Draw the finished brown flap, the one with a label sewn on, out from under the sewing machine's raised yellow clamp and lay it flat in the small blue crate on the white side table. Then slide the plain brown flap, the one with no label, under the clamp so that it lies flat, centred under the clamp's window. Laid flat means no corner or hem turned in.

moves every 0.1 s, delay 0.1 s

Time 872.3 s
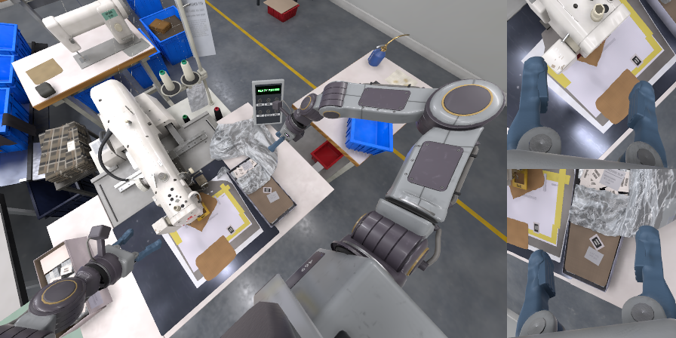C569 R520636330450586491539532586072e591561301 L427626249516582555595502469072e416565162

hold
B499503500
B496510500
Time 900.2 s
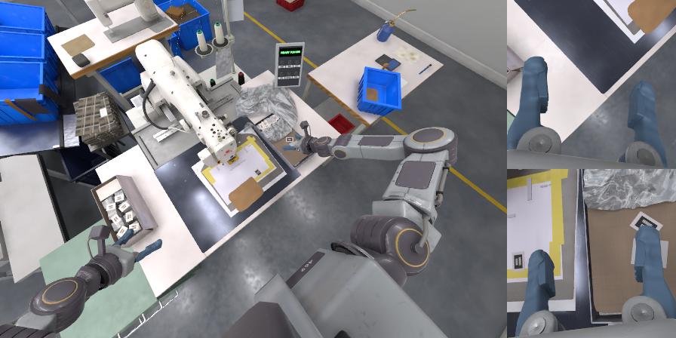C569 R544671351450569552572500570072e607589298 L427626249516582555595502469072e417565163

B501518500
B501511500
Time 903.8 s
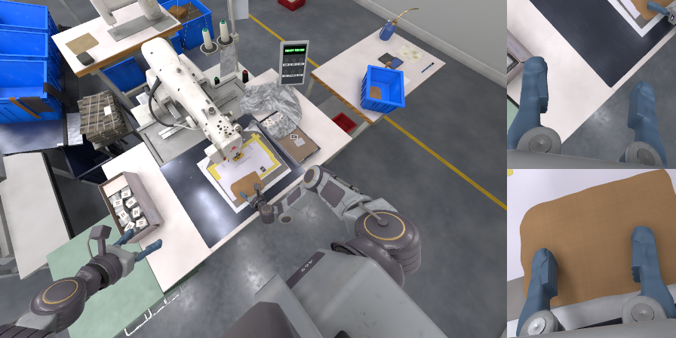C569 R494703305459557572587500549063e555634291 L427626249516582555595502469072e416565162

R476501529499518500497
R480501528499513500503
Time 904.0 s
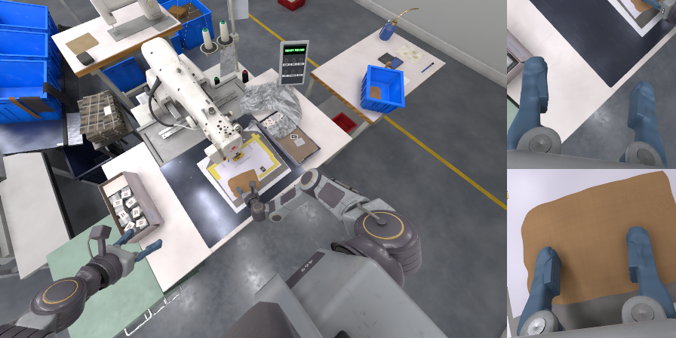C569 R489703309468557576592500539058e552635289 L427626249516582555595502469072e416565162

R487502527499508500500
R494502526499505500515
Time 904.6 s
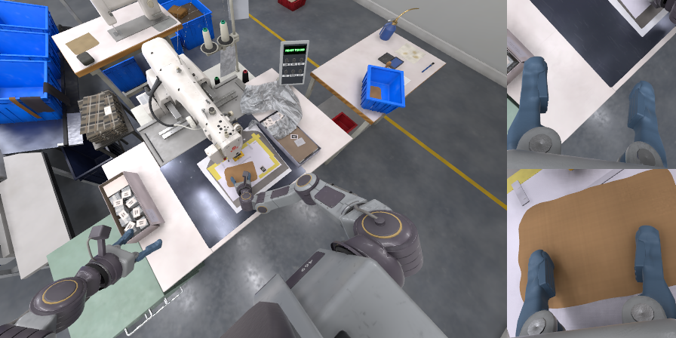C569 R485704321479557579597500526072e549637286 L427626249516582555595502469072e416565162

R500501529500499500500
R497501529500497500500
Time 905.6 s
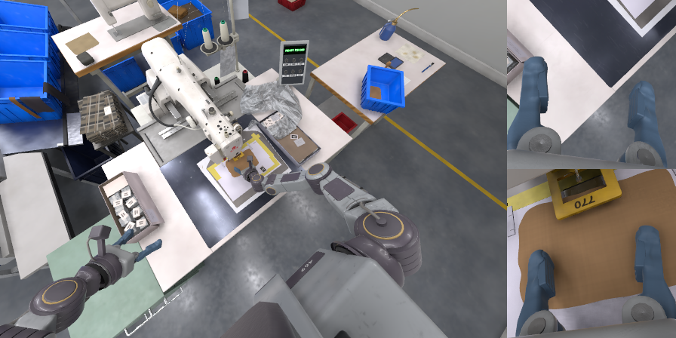C569 R487704337456557570585500553072e558632294 L427626249516582555595502469072e416565162

hold
R501501501500498500500
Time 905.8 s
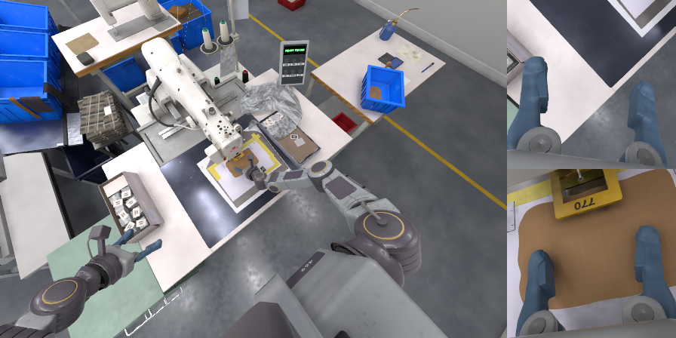C569 R487704337452557567581500558072e559631295 L427626249516582555595502469072e416565162

hold
hold
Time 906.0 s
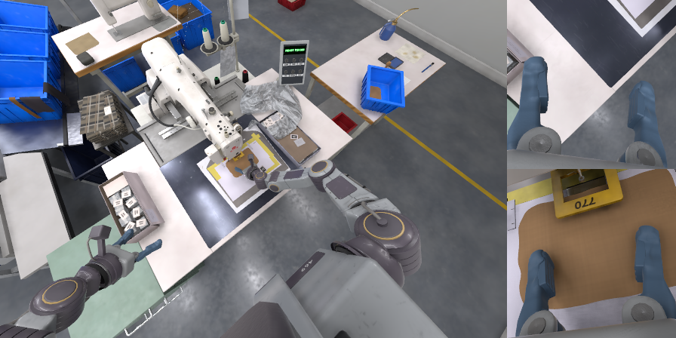C569 R488704337451557566581500559072e560631295 L427626249516582555595502469072e416565162

hold
R501498500
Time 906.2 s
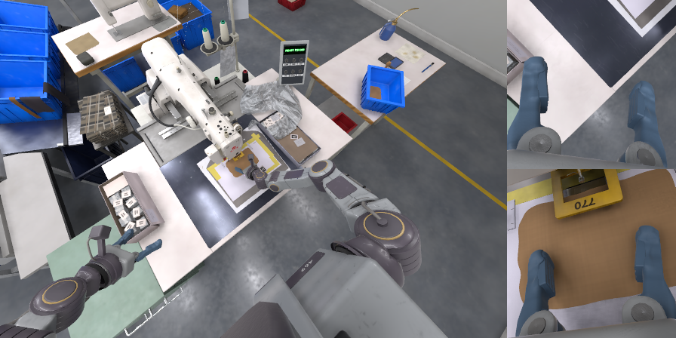C569 R488704337451557566580500559072e560630295 L427626249516582555595502469072e416565162

R502495499
R509495492500498500500
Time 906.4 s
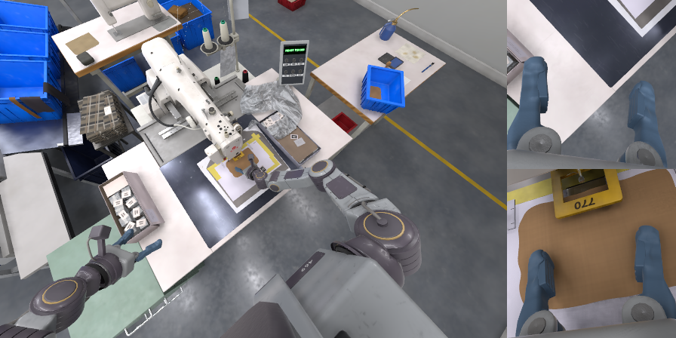C569 R488703337451557566580500560072e560630295 L427626249516582555595502469072e416565162

R515497485500496500500
R515502485
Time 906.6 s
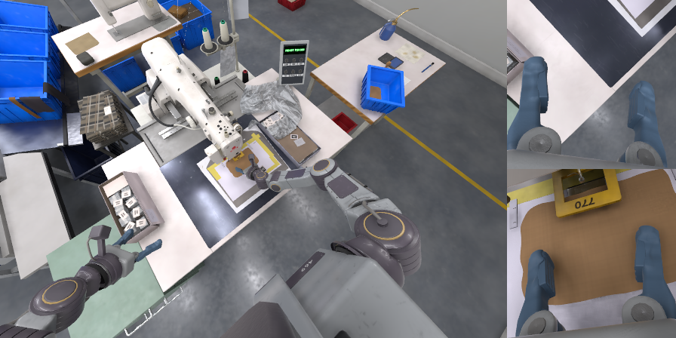C569 R489702336451557565580500560072e561630296 L427626249516582555595502469072e416565162

R509506491500497500500
R498505503
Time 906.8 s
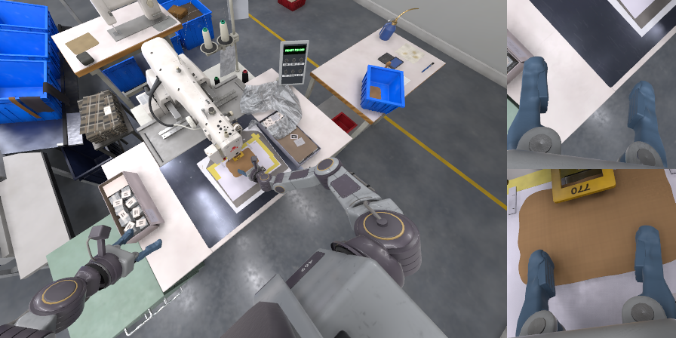C569 R492703333449557564578500562072e564629296 L427626249516582555595502469072e416565162

R489503514500500500500
R485501519
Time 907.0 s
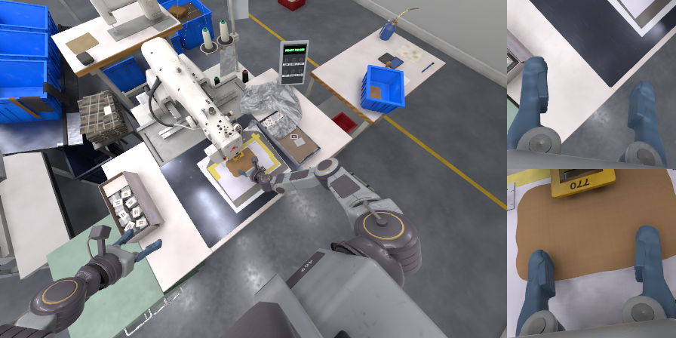C569 R491704334449557564578500563072e564630296 L427626249516582555595502469072e416565162

R484501520
R488498515
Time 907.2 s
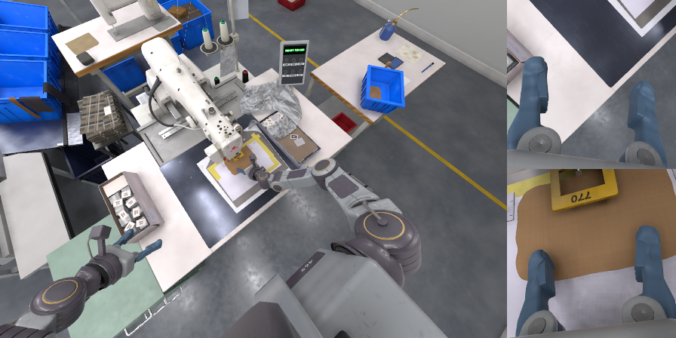C569 R488704338449557564578500562072e560630296 L427626249516582555595502469072e416565162

R493496509
R494495508
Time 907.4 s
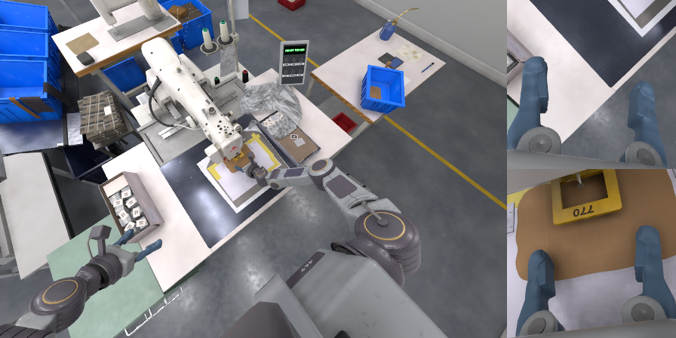C569 R487703340449557564578500562072e559629296 L427626249516582555595502469072e416565162

R493496508
R494501508
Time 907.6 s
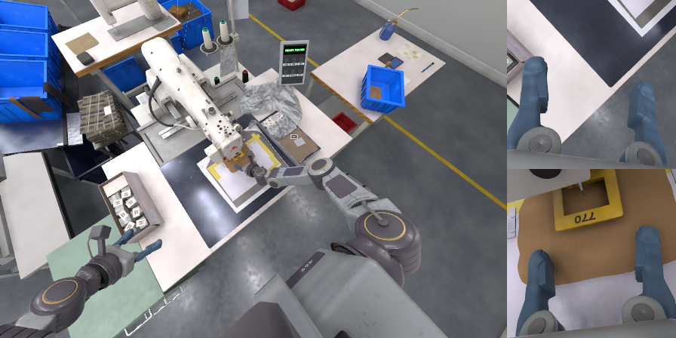C569 R486702341449557564578500562072e558629296 L427626249516582555595502469072e416565162

R496505505
hold
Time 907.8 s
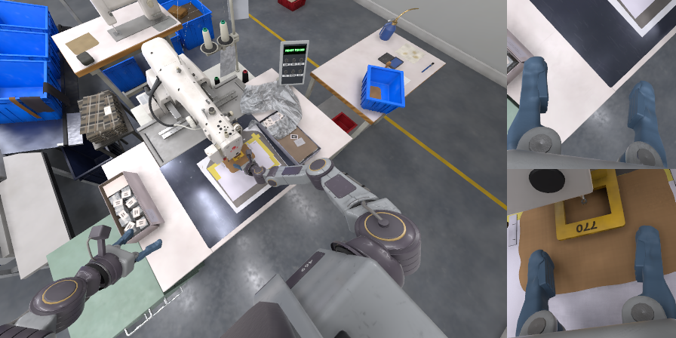C569 R485703342449557564578500562072e558629296 L427626249516582555595502469072e416565162

hold
hold
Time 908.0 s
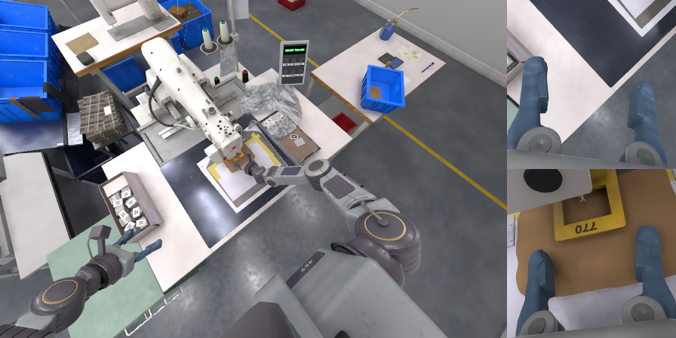C569 R485703342449557564578500562072e556630296 L427626249516582555595502469072e416565162

hold
R496502505500501500500
R492503510
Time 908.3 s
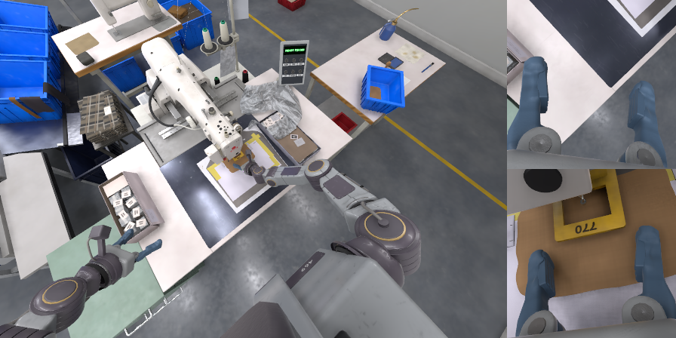C569 R485703342449557564578500562072e556630295 L427626249516582555595502469072e416565162

R489503514
R488502514
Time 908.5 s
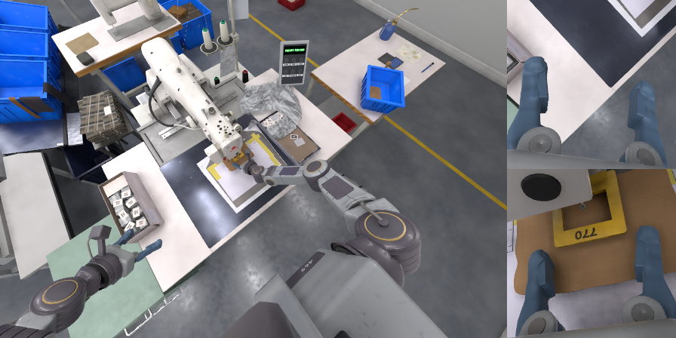C569 R483704344449557565579500562072e555630295 L427626249516582555595502469072e416565162

R492502510
hold
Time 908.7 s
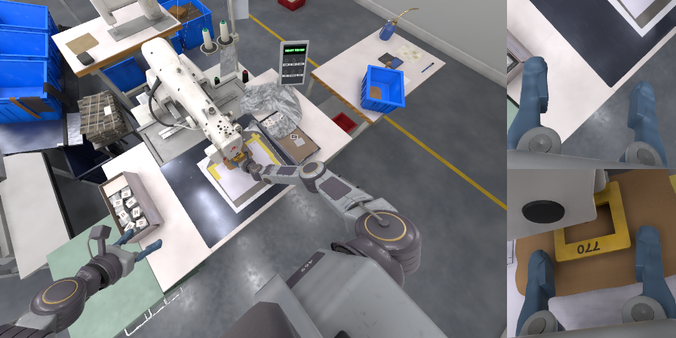C569 R482704346449557565579500561072e552630294 L427626249516582555595502469072e416565162

hold
hold
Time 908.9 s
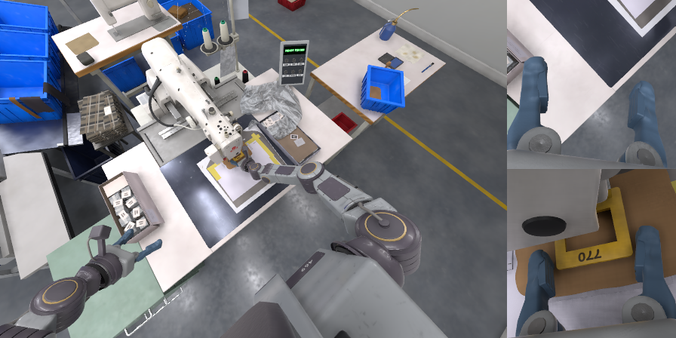C569 R481704347449557565579500562072e550630294 L427626249516582555595502469072e416565162

hold
R500498500
R501495499
R505491493
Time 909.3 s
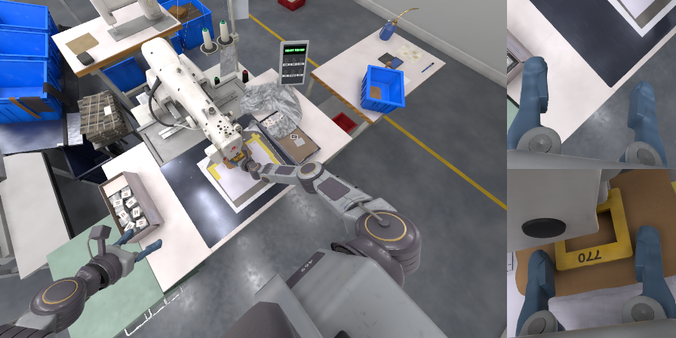C569 R481703347450557565579500562072e550630294 L427626249516582555595502469072e416565162

R511488486
R518483476501500501500
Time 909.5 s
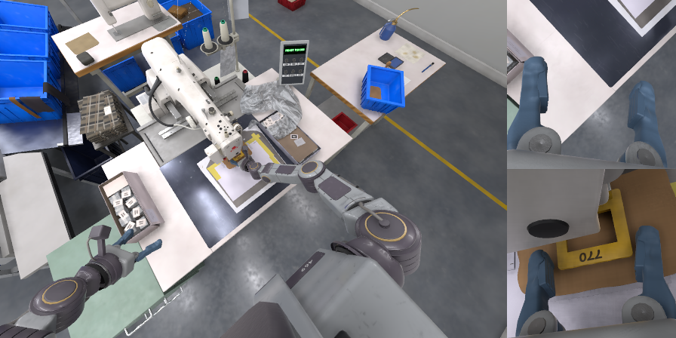C569 R482702346450557565579500561072e554629296 L427626249516582555595502469072e416565162

R524477468502499501500
R526470463503499503500e546489510
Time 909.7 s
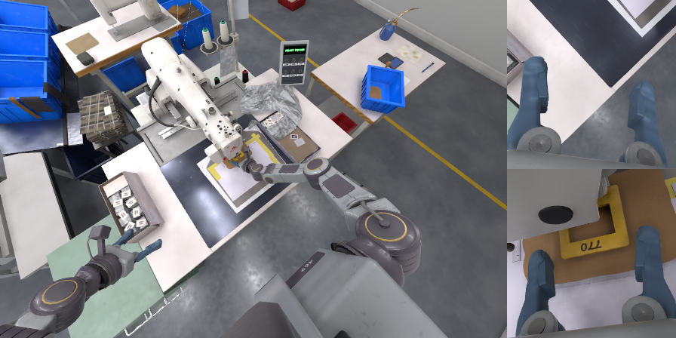C569 R483700344450557565579500561072e556628297 L427626249516582555595502469072e416565162

R525464462504499504500
R523461463505500505500
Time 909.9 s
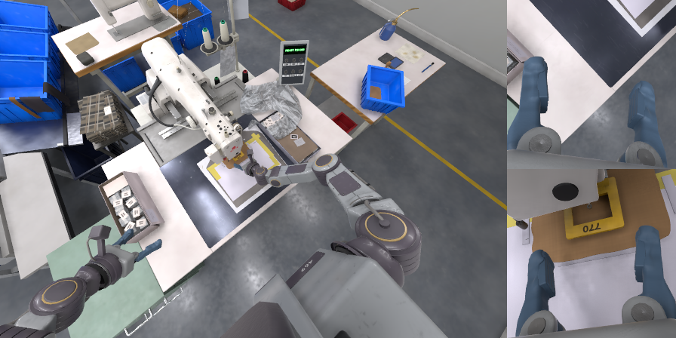C569 R487696338449556565578500562072e564626299 L427626249516582555595502469072e416565162

R520462466506500505500
R517469473505501504500
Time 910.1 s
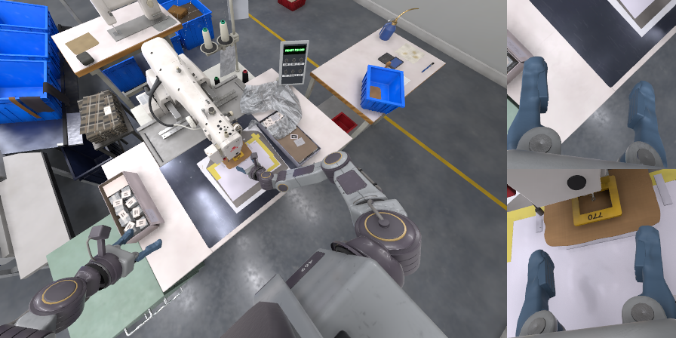C569 R491690332447553566578500562072e570624300 L427626249516582555595502469072e416565162

R513477480504501503500
R508486488
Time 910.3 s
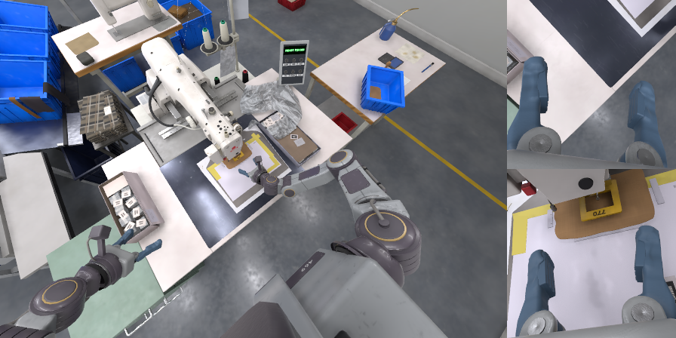C569 R494684327446550568578500562072e574623300 L427626249516582555595502469072e416565162

hold
hold
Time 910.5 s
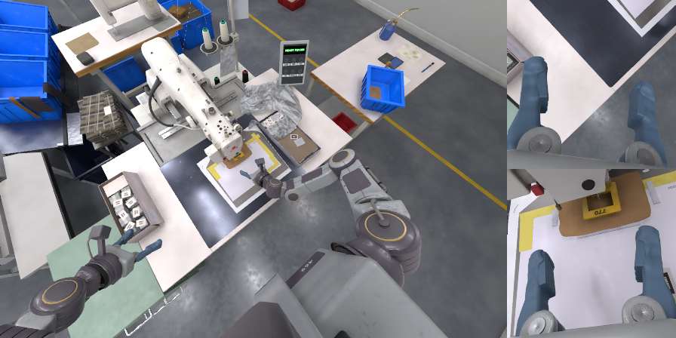C569 R496681324446548569579500562072e575622300 L427626249516582555595502469072e416565162

hold
hold
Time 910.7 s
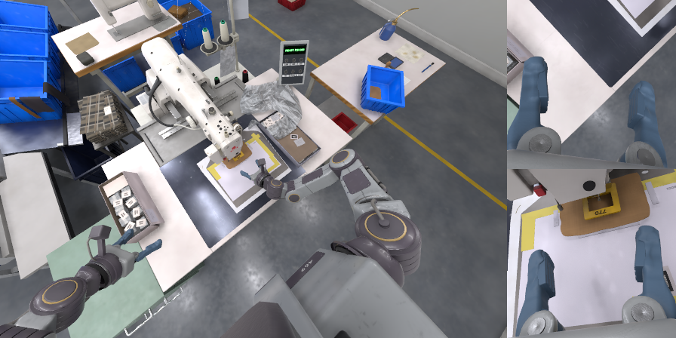C569 R496680324446547569579500562072e575622300 L427626249516582555595502469072e416565162

hold
hold
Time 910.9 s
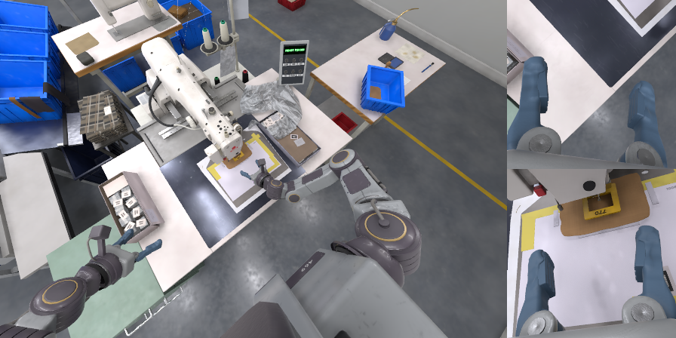C569 R496680324446547569579500562072e575622300 L427626249516582555595502469072e416565162

hold
hold
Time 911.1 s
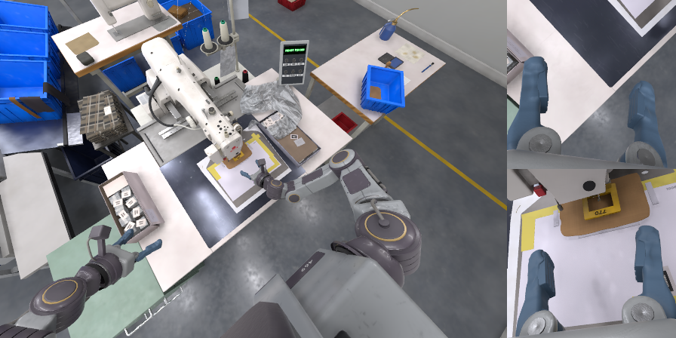C569 R496680324446547569579500562072e575622300 L427626249516582555595502469072e416565162

hold
hold
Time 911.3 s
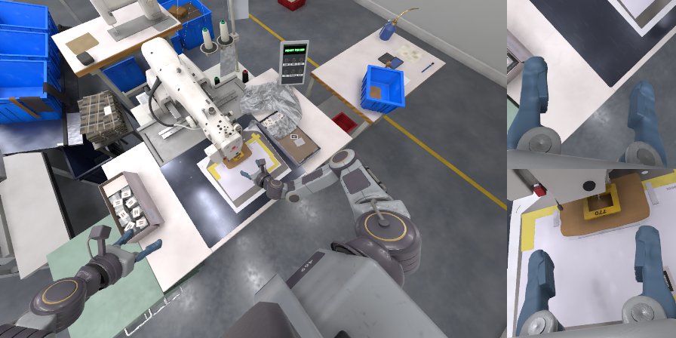C569 R496680324446547569579500562072e575623300 L427626249516582555595502469072e416565162

hold
hold
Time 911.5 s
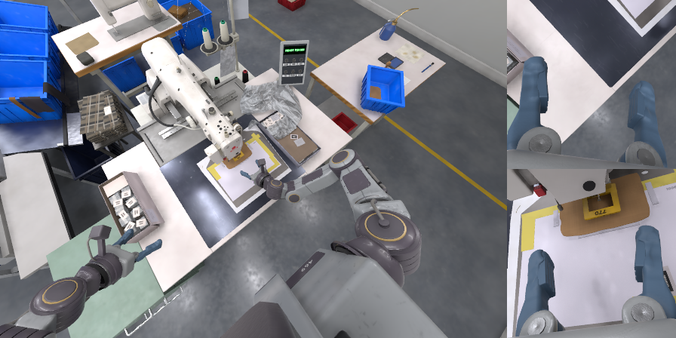C569 R496680324446547569579500562072e575623300 L427626249516582555595502469072e416565162

done
